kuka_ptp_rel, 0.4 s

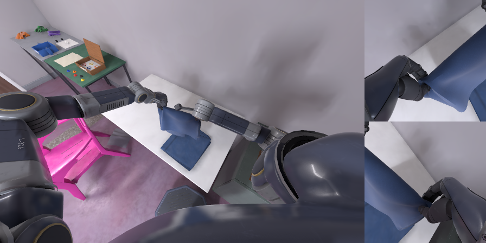R joints 55 50 -93 113 15 -94 76, 461 -203 1098, 0 1 -100, 89 -45 0, 3, tips 17 41 123, 21 60 126, 4 59 125, -13 53 121, -28 55 109. L joints 14 87 -112 69 82 -33 20, 584 -30 1097, 1 1 -100, -72 69 0, 1, tips 17 -44 122, 20 -61 126, 4 -60 125, -13 -54 122, -28 -56 109. Torso joints 801. Base. Head -15 56. Camera 100 -21 1650, 54 -14 -83, -26 -97 0

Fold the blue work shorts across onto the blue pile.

R: PTP_REL {A1 -0.47, A2 0.02, A3 0.17, A4 -0.23, A5 -0.01, A6 -0.15, A7 0.11}
R: GRIP(0.0)
L: PTP_REL {A1 0.18, A2 -0.12, A3 0.07, A4 -0.12, A5 0.26, A6 0.06, A7 -0.47}
L: GRIP(0.3)
SET_base({forward -51.5, left -37.4, turn_left 1.70})
